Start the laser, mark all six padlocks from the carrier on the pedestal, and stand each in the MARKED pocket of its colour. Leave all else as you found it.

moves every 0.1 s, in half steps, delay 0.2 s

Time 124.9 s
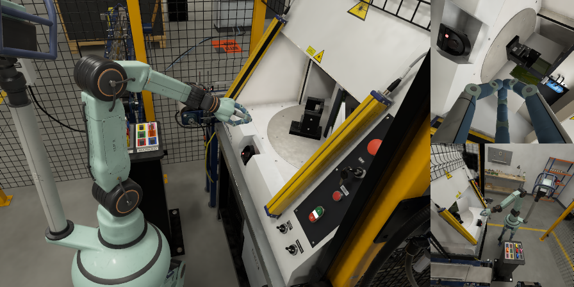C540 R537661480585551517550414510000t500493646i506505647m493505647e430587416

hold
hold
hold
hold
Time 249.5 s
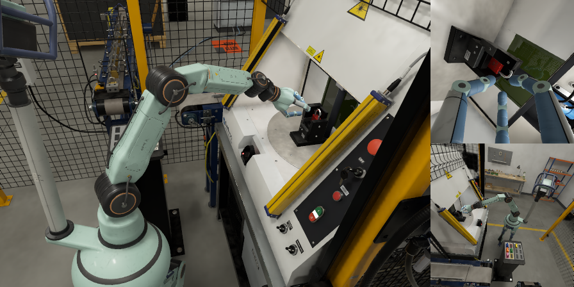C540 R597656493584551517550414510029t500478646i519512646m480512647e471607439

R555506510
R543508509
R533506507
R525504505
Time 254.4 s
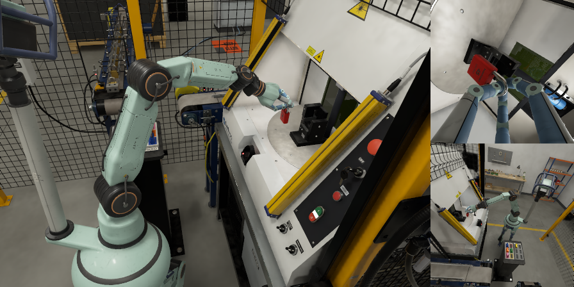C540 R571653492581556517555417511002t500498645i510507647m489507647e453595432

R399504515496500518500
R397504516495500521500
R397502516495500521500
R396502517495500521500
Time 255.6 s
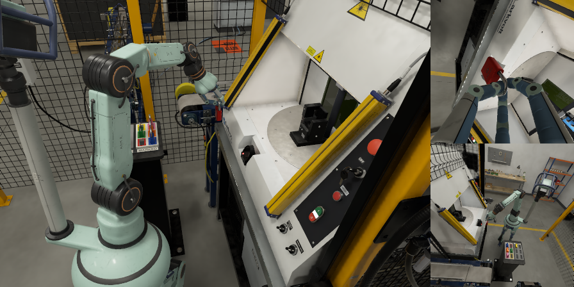C540 R503658502548587506585452519002t500498645i510508647m489507647e433588423

R401520527486500534500
R403522526485500535500
R403524526484502533500
R402526529486502533500
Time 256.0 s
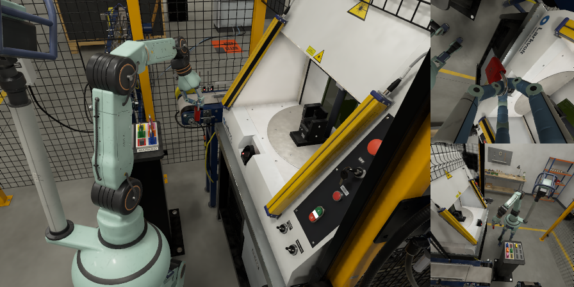C540 R482662507527596497594474522002t500498645i510508647m489507647e434590429

R402526529486500530500
R404526528487500527500
R404526528490500523500
R401526527492500520500
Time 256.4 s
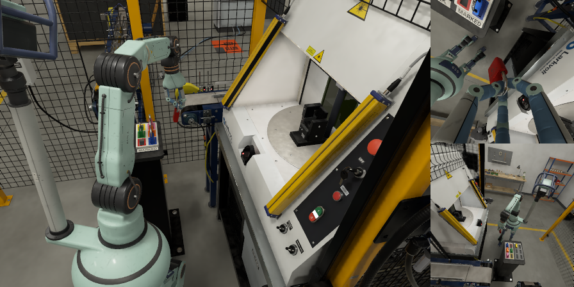C540 R460668512507599486597496523003t500498645i510508647m489508647e435594438

R403528526494500514500
R407532524497500511500
R410538523
R421546521500500504500
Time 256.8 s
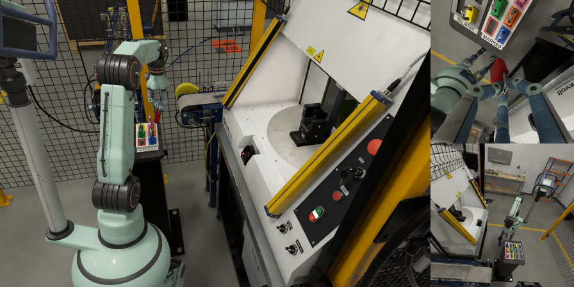C540 R439675517498598481597507523003t500498645i510508647m489508647e432597444

R432556518
R448564514
R462570509
R474572507
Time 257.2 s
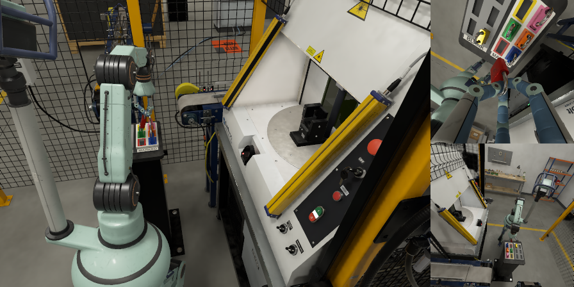C540 R424687521496598481597508523003t500498645i510508647m489508647e428600450

R486566503
R494556501
R497542499
R500526500
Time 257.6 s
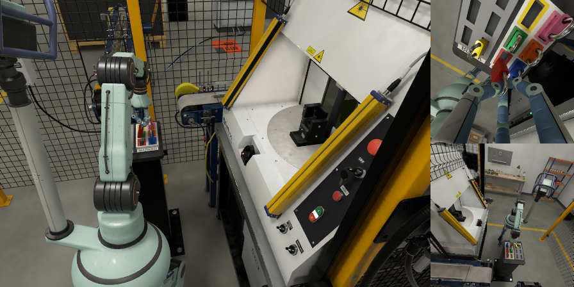C540 R420702522496598481597508523003t500498645i510508647m489508647e427604456

R500514500
R500506500
hold
R500500500
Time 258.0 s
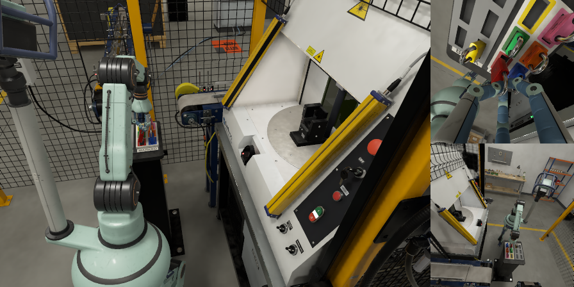C540 R420706522496598481597509523003t500498645i510508647m489508647e427605457

R500500500
hold
hold
R500504500
R502508499
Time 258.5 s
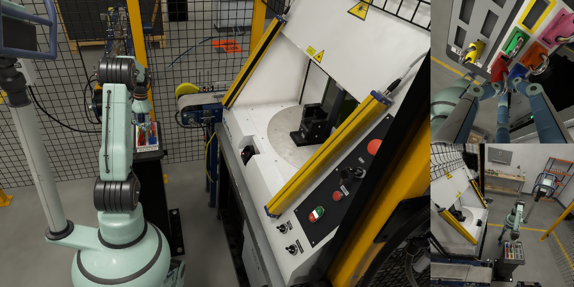C540 R420706522496598481597509523003t500498645i510508647m489508647e427605457

R502510499
R502510499
R502508499
R502508499
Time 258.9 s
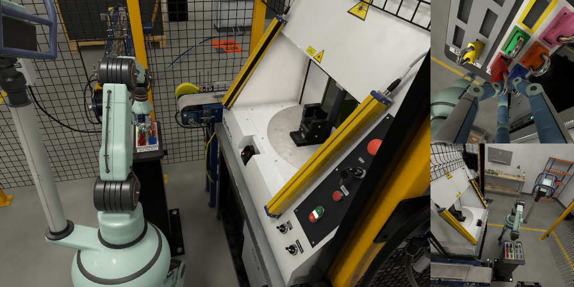C540 R420708522496598481597509523003t500498645i510508647m489508647e427605458

R500508500
R501506502
R506502503
R509502504501500497500
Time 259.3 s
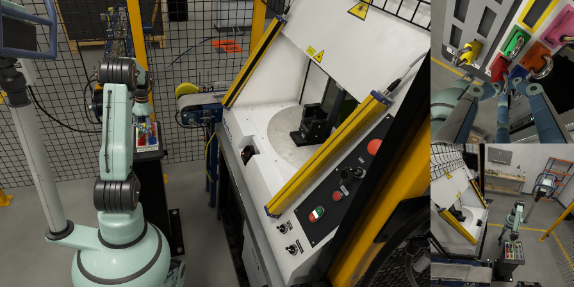C540 R420710522496598481597509523002t500499644i510508647m489508647e427606459

R499504503508500489500
R486506496515500481500
R481506490520500474500
R480508488521500471500
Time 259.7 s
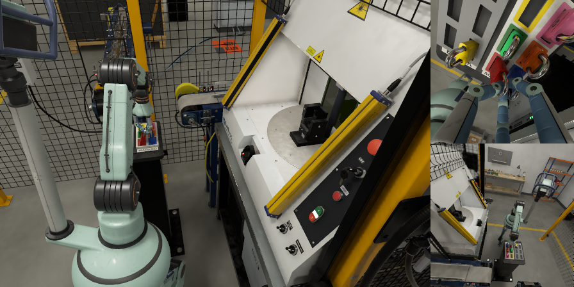C540 R421711523501599485597502523002t500499644i510508647m489508647e425604457

R478508489521500471500
R479508491520502474500
R487504493512500485500
R496500497504500495500
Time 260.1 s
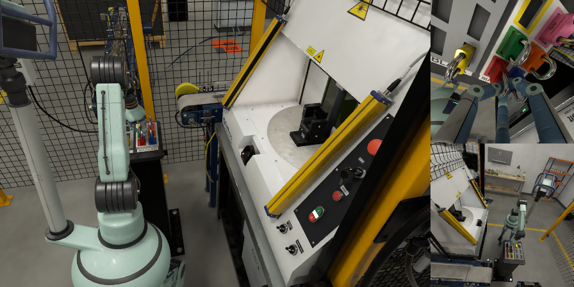C540 R417713521522597501595478521002t500499644i510508647m489508647e420601452

hold
hold
Rt500490502i503500500m498500500
R500498500t500477502i513505500m488506500
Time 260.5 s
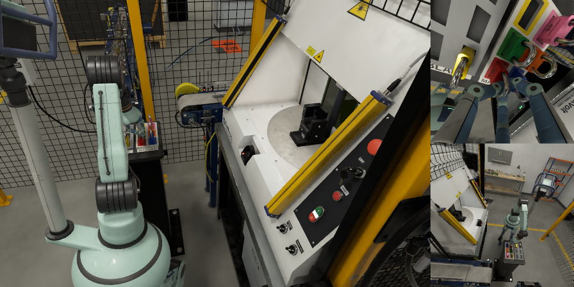C540 R416713521527596505594473520002t500499644i510508647m489508647e419601451

R500496500t500473502i517508500m484508500
R500494500t500479501
R497494499
R497492499
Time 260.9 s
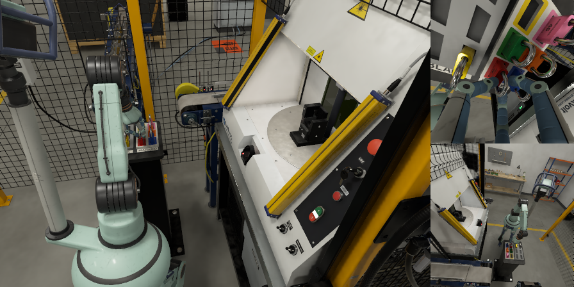C540 R416712521527596504594473520034t500475646i522513647m478513647e419601451

R497490499
R497486499
R497480499
R496474500
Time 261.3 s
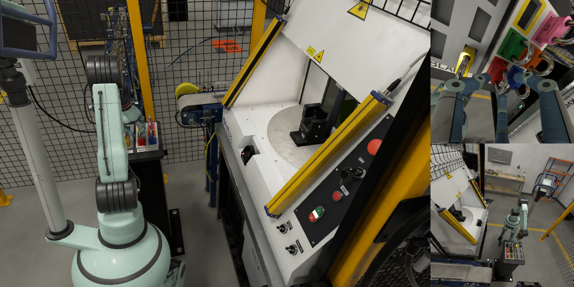C540 R416711520526596504594473520047t500469647i528516647m473515647e420600450

R494466501
R490456498
R475450495500500496500
R452448491503500492500
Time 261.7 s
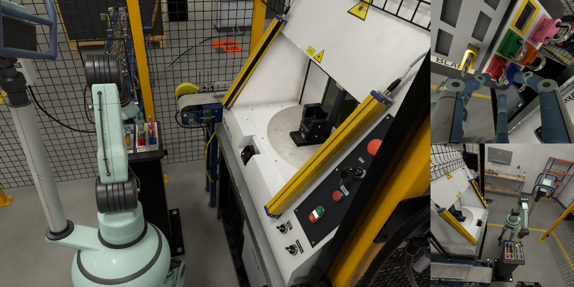C540 R415704520526596505594473520047t500469647i528516647m473516647e420598446

R430460487504500486500
R417474485504500482500
R427494486502500483500
R443510491502500487500
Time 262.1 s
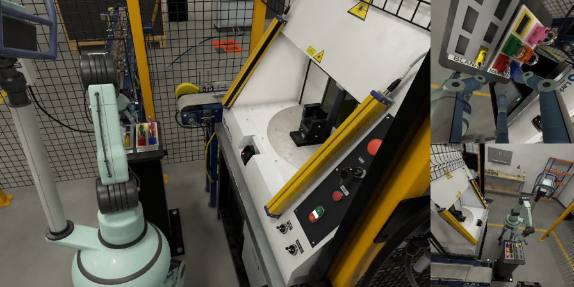C540 R403694518534594507592465519047t500469647i528516647m473516647e414597444

R475520495
R499520498501500497500
R507514501
hold
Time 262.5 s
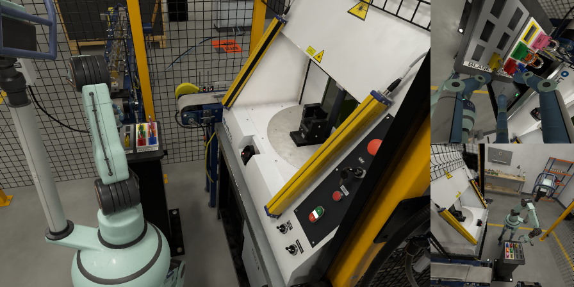C540 R393696517541591508589458518047t500469647i528516647m473516647e410599447

R501502502
R500502500
hold
hold
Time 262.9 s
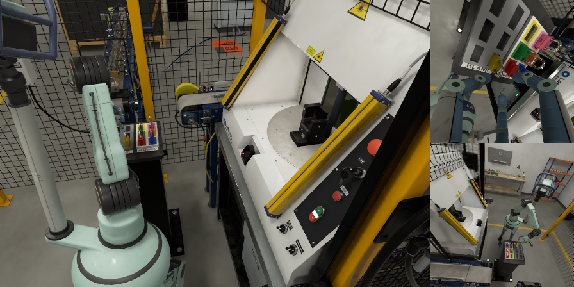C540 R394697517542590509589457518047t500469647i528516647m473516647e409600447

R507514501t500506500i494497500m506496500
R514528504t500512500i488494500m511493500
R516536505t500512500i488494500m511494500
R518538504t500513499i488493499m512493499
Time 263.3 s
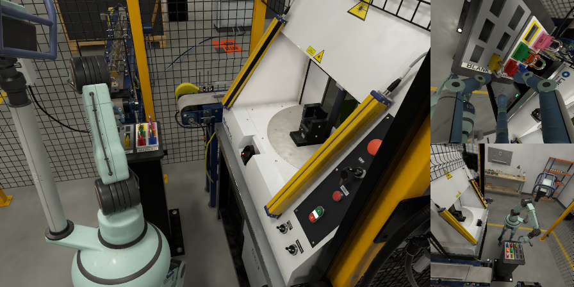C540 R395699517542591508589457518041t500472647i525514647m476514647e409600448

R518536504t500504498i494496497m506497497
R515534503t500514493i482489489m519489489
R513526502t500503500i496498500m504498500
R509518500t500496502i504502502m497502502
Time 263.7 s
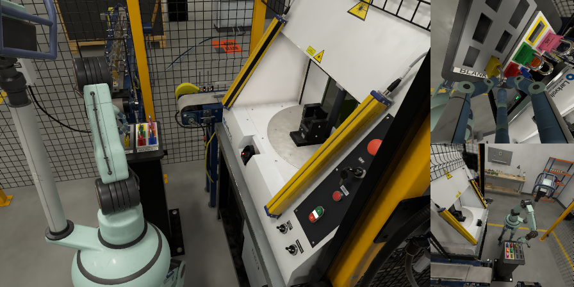C540 R399707518542590508589457518013t500485645i512507645m488507645e409602451

R503510501t500509495i491493494m509493494
R501502502t500523485i473484477m527484477
Rt500530480i466481468m533480468
Rt500496503i501502502m499502502
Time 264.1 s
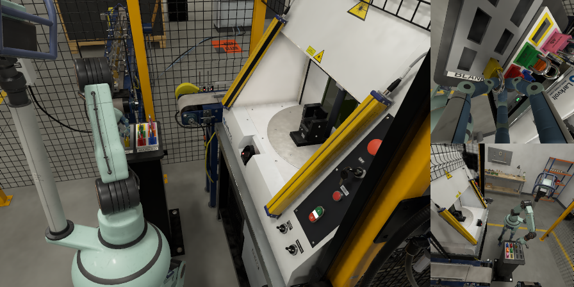C540 R400711518542590508589457518000t500490643i506503642m494503643e409603452

Rt500506497i487495492m514494492
Rt500491504i504504504m496504504
Rt500505497i491497495m509497495
R500496500t500496503i504504503m497503503
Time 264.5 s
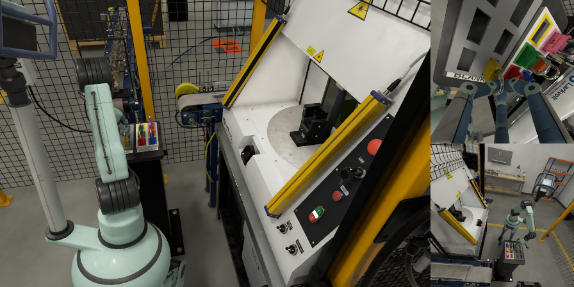C540 R401711518542590509589457518000t500491643i506502643m495501643e409603452

R500494500t500507497i491496495m510495494
R500490500t500516491i480490485m521489484
R500484500t500519488i477488482m523488481
R500474500t500515492i480490486m520490485
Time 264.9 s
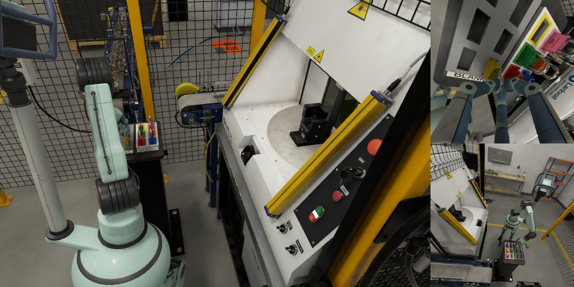C540 R401710518542590509589457518000t500490645i506502644m494502644e410602452

R500462500t500511494i483492489m518492488
R499450498t500498502i499502501m501501501
R500436500t500504498i492497496m509497496
R506426499t500499500i499501500m501501500
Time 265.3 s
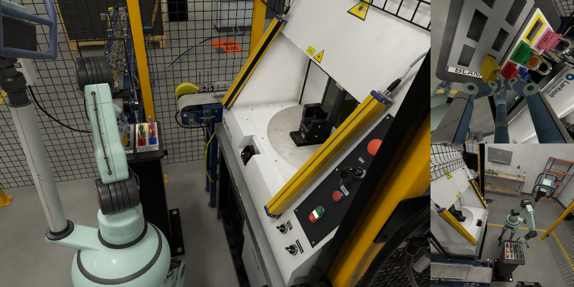C540 R401703518542590509589457518000t500492644i506501644m495501644e411600448

R517422498t500504498i493498497m507498496
R529424496t500505497i492497496m508497495
R548432493t500505498i494498497m507498496
R567440490501500497500m506498497
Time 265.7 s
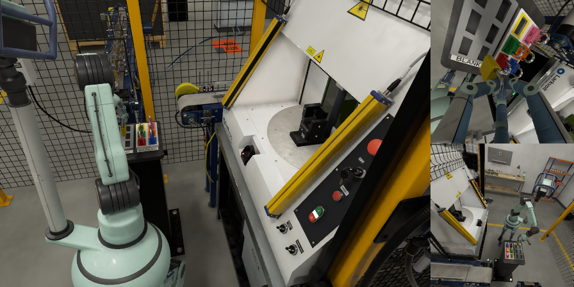C540 R403687518541591509589458518000t500490645i506502645m494502645e416595441

R581452487t500503499i495499498m505499498
R591464484500500496500i496499498
R595468484t500502499i497499499m504499499
R600472483500500496500t500501499i498500499m503500499
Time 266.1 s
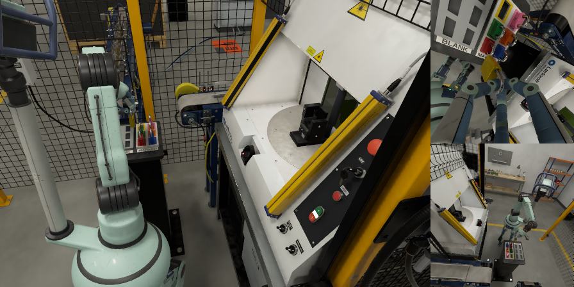C540 R419675515542590509588457518000t500490645i506503645m494502645e423591432

R603472484t500501500i499500500m502500500
R602472483500500496500i499501500m501500500
R602472483t500501500i499501500m501501500
R600474483501500497500i500501500
